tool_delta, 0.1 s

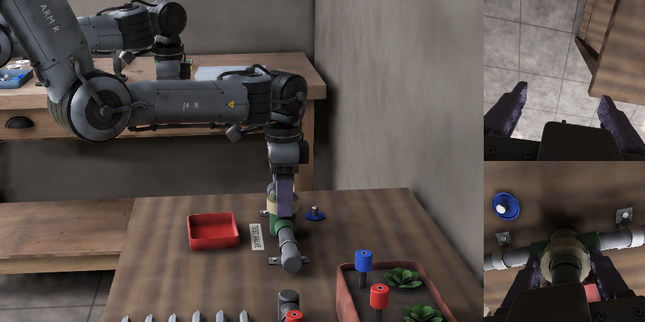R 65 485 1108, 0 100 0, 3 0 -100, 64. L -164 391 1394, 0 100 0, 4 0 -100, 94. Base. Camera 555, -1 34 94, 100 2 0

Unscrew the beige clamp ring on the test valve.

R500500500500500510483 L500500500 B500500500
